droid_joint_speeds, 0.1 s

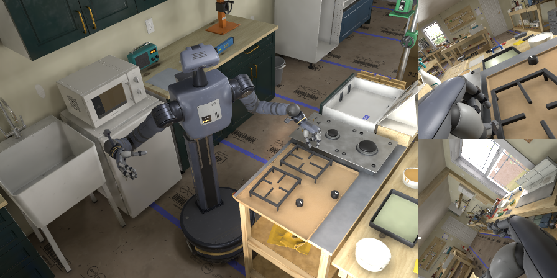R joints -39 30 78 133 112 -47 58, 327 -441 1259, 67 74 7, 74 -67 -1, 96, tips 15 -12 123, 21 106 124, 4 106 125, -13 107 122, -28 104 102. L joints -30 25 40 129 38 -55 18, 388 464 949, 38 -8 -92, -85 -43 -31, 13, tips 15 -27 124, 15 -67 126, 6 -44 74, -10 -40 66, -21 -39 60. Torso joints 756. Base. Camera 1506 -578 2269, -72 29 -63, 45 89 -11

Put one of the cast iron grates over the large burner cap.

[0.00, 0.00, -0.01, -0.01, 0.00, 0.00, 0.00, 0.00, 0.000, 0.000, 0.000, 0.000, 0.000, 0.000, 0.000, 0.000, 0.000, 0.000, 0.000, 0.000, 0.000, 0.000, 0.000, 0.04, -0.11, -0.17, -0.04, -0.18, 0.09, -0.01, 0.86, 0.000, 0.000, 0.000, 0.000, 0.000, 0.000, 0.000, 0.000, 0.000, 0.000, 0.000, 0.000, 0.000, 0.000, 0.000, 0.000, 0.000, 0.000, 0.00]
